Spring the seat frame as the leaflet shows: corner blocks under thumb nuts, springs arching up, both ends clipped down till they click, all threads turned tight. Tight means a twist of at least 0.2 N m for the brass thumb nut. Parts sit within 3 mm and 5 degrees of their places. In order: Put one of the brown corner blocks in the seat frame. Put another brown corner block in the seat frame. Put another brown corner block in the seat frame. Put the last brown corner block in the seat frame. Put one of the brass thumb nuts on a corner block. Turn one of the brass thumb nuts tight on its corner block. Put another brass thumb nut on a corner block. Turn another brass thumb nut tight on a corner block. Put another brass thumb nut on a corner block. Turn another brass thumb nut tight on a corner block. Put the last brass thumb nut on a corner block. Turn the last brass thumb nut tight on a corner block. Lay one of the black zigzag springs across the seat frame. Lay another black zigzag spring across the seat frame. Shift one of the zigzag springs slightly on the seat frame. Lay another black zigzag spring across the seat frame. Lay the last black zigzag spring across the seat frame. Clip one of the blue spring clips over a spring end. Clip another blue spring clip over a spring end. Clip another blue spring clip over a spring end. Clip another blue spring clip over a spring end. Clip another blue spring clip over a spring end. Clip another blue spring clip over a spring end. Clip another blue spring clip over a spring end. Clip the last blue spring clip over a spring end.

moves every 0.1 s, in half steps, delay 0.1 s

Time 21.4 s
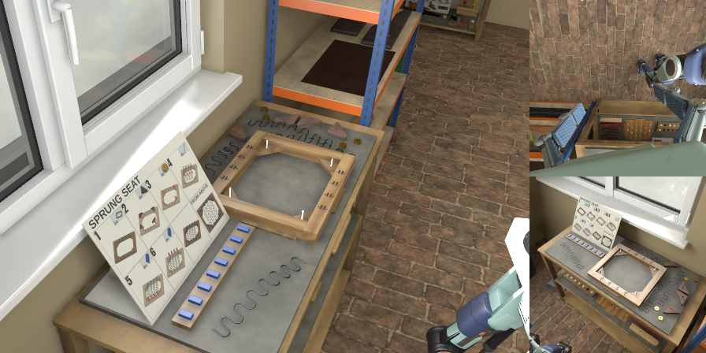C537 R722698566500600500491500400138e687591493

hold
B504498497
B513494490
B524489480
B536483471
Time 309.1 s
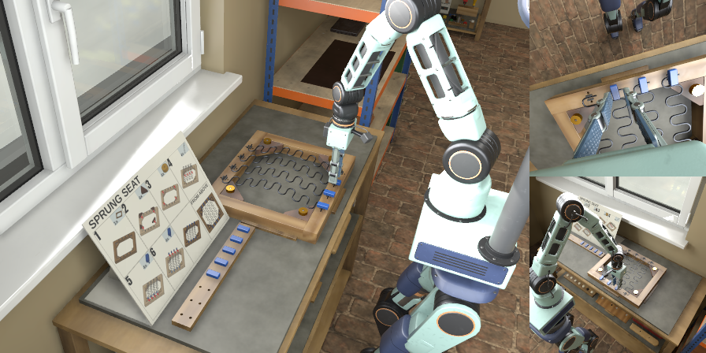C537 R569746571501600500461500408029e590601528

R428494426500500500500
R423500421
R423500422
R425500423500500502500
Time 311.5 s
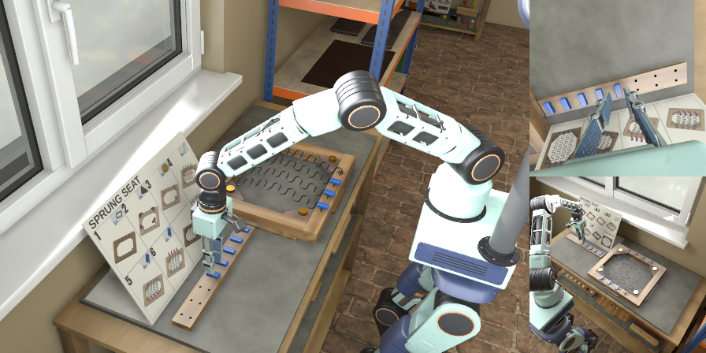C537 R486752481500600500462500407029e558632478

hold
hold
R500508500
R498518500
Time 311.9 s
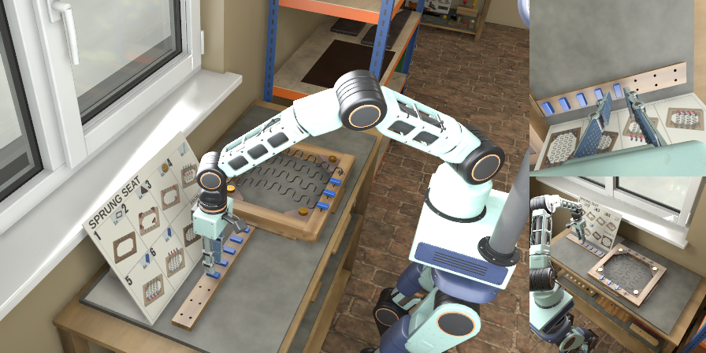C537 R486752481500600500462500407029e558631478

R498526500
R498528501
R500524502
R500518500e495510495
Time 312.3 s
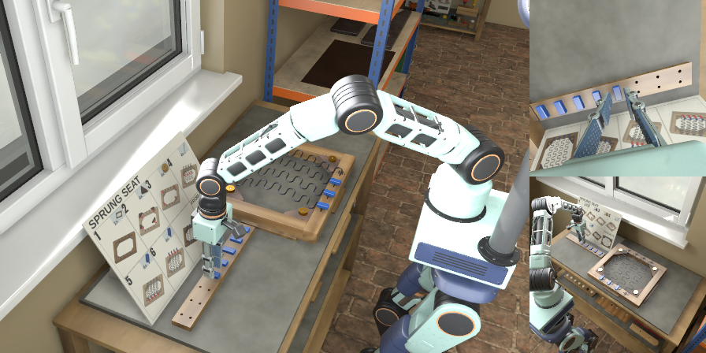C537 R485758481500600500462500407029e556635478

R500510498e498506493
Re500502498
hold
hold
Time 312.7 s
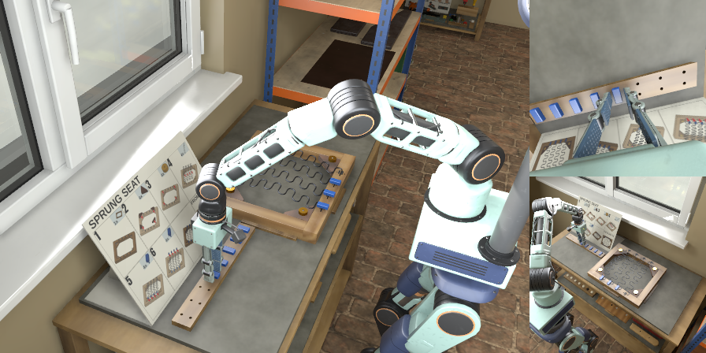C537 R485760481500600500462500407029e556636477

hold
R500500502500500500479
hold
R500500500
hold
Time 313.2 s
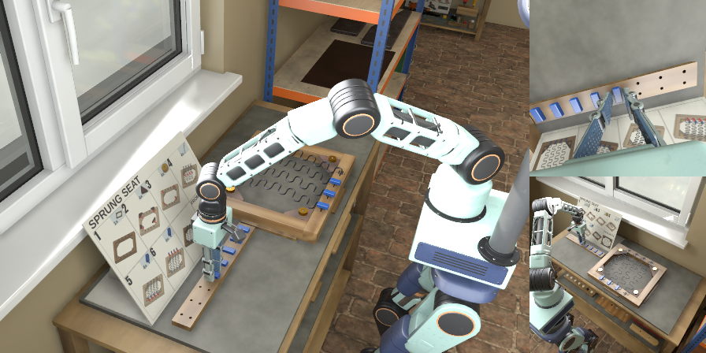C537 R485759481500600500462500407021e556636477

hold
hold
hold
hold
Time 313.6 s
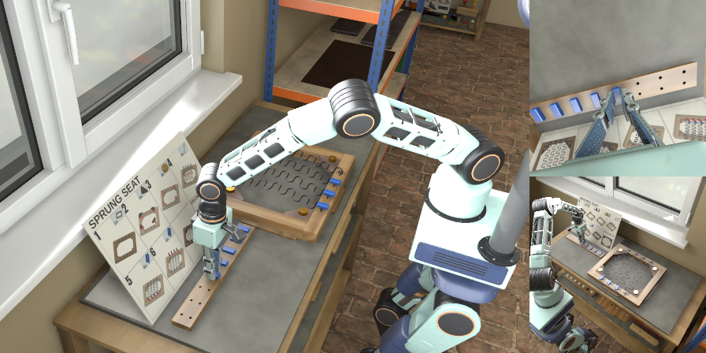C537 R485759481500600500462500407015e556636477

R500486500
R504470501
R521452505
R540440512
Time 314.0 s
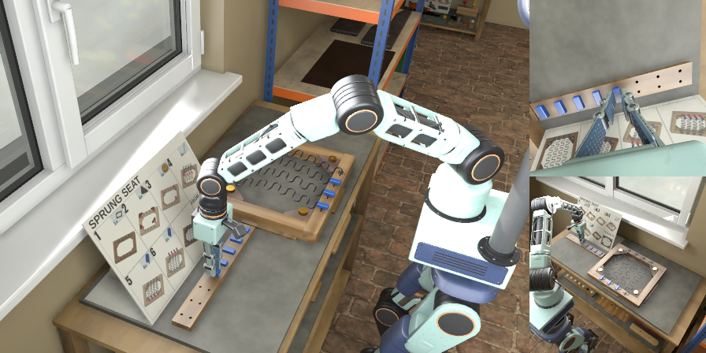C537 R486755481499600500462500407015e557634477

R558436525
R570444541
R573460560
R572478574
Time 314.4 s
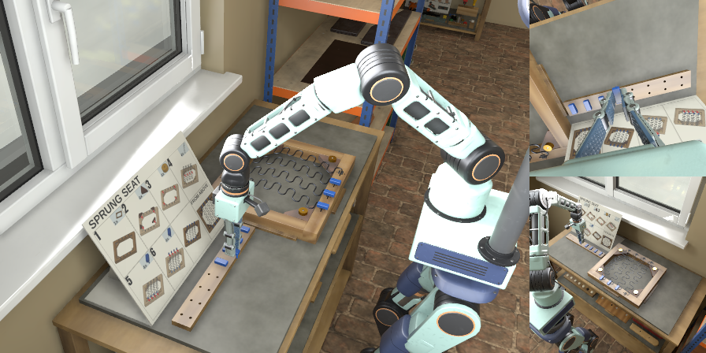C537 R499742488499600500462499407015e567618480

R570492582e528462536
R567498585e524468535
R567500585e523472541
R567500585e522476543
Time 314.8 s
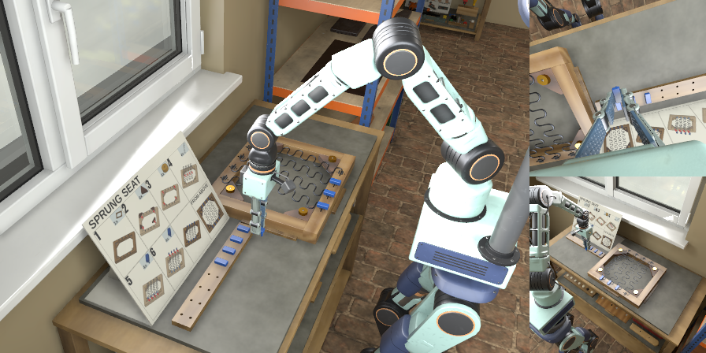C537 R515740506499600500462500407015e574608488

R565500585e522480543
R567500585e522482545
R567502585e522484545
R567500585e520486544
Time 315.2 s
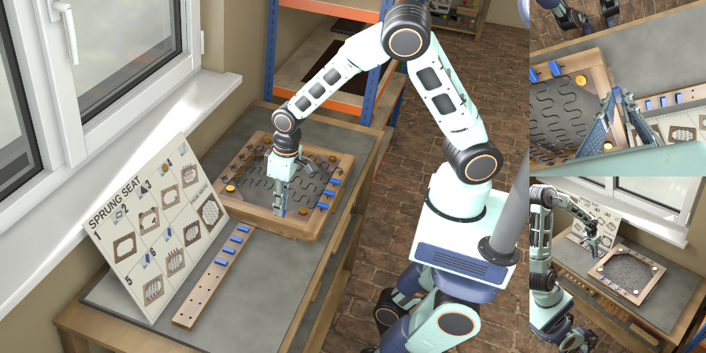C537 R531740528499600500462500407015e581602501

R567500585e520488544
R565500585e518492544
R567502585
R565500585
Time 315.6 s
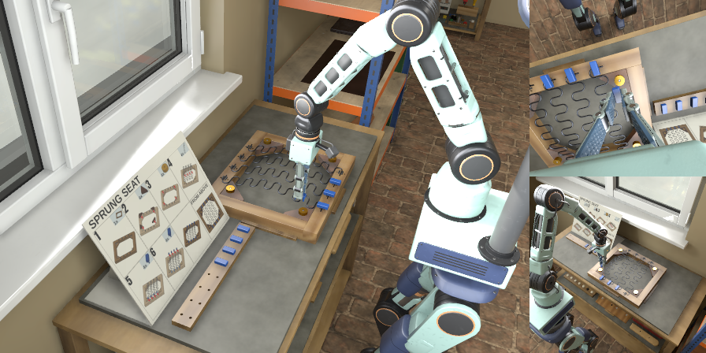C537 R544740544499600500462500407015e585600509

R565500585
R565500585
R567500585500502498500
R567500585
